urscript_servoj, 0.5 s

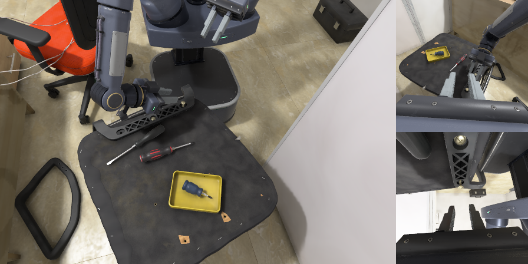R joints 3 56 -34 86 45 87 21, 432 -203 644, -29 79 -55, -94 -34 0, 28. L joints -23 19 19 129 49 -14 113, 399 -77 837, 56 -59 -57, -73 -69 0, 26. Torso joints 297. Camera 943 -277 1275, -48 17 -86, 25 97 6
servoj([0.0487, 0.9839, -0.5877, 1.4958, 0.7923, 1.5233, 0.3659]) # right
rq_move(189) # right
servoj([-0.3996, 0.3332, 0.3374, 2.2448, 0.8573, -0.2386, 1.9755]) # left
rq_move(194) # left
set_torso([0.297])

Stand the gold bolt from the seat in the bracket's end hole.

servoj([0.0546, 0.9329, -0.6001, 1.4579, 0.7603, 1.5948, 0.4069]) # right
servoj([-0.4003, 0.3333, 0.3365, 2.2445, 0.8583, -0.2382, 1.9746]) # left
